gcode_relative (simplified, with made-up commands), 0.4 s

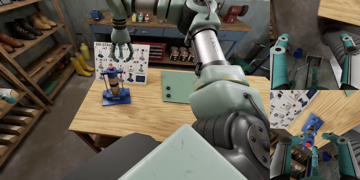R 556 -284 320, 1 1 -100, -93 38 -1, 44, tips 0 -30 146, 26 15 146, -25 14 146. L 439 216 395, 0 0 -100, 0 -100 0, 142, tips 0 82 147, 71 -41 147, -71 -41 147. Base. Head -35 48. Camera 92 -45 640, 55 -38 -74, -57 -82 0

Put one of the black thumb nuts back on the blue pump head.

T1 G91 G1 X-38.3 Y-85.8 Z-48.2 A-0.3 B0.3 C10.6 S46.6
T2 G91 G1 X-0.1 Y-0.8 Z0.2
